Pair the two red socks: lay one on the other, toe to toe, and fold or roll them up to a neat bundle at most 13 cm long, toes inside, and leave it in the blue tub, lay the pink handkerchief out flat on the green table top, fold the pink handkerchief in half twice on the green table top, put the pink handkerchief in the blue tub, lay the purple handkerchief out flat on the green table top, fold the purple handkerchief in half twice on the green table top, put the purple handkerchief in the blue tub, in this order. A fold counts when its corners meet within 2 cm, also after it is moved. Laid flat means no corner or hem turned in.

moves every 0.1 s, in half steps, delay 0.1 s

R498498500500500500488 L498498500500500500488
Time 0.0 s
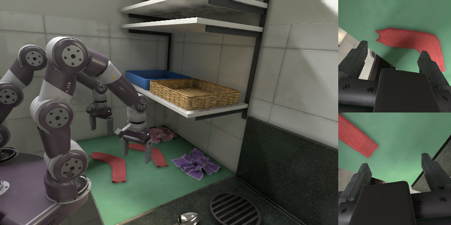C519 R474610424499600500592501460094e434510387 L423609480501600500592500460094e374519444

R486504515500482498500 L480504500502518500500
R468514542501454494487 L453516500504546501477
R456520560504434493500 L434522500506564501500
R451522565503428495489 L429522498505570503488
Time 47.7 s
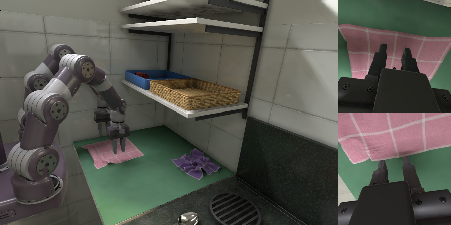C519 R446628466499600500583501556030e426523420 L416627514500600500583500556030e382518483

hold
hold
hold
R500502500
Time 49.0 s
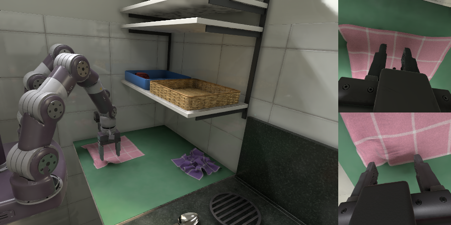C519 R434636460500600500583500556068e421523420 L415627514500600500583500556030e382518483

R491536494
R498528498
R498520498
R495510495
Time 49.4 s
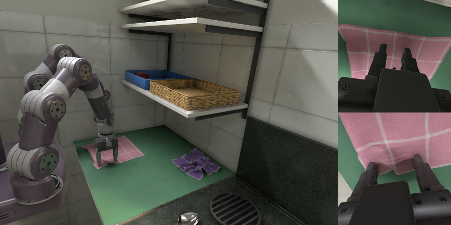C519 R434642460500600500583500556068e422526423 L416628514500600500583500556030e382518483

R491508494500500500509
R490508492
R486508489500502500510
R485508486
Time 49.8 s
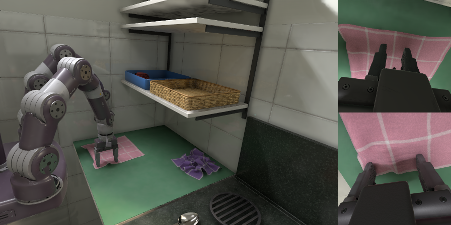C519 R433642459500600500583500556085e421526423 L416628514500600500583500556030e382518483

R487508487500500500509
R488508489
hold
hold
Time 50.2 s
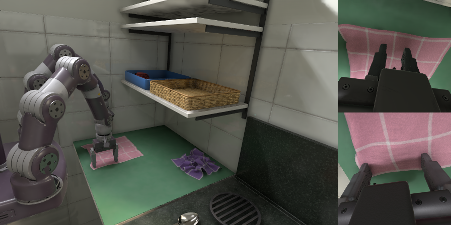C519 R431642458500600500583500556093e420526423 L416628514500600500583500556030e382518483

R493506492
R495490493
R501472494500500498490
R528454512502500498470
R556450527500500500460
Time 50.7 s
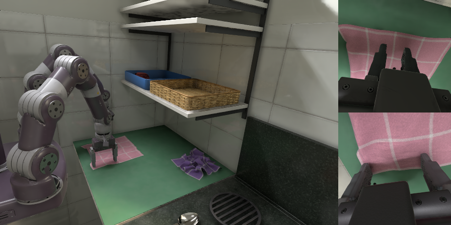C519 R431638458500600500583500556069e420523420 L415628514500600500583500556030e382518483

R572452536500502500466
R572456536
R546472523
R517488506
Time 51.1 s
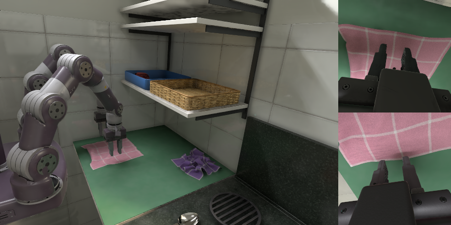C519 R446629466499600500583500556030e425523420 L416628514500600500583500556030e382518483

hold
hold
hold
hold
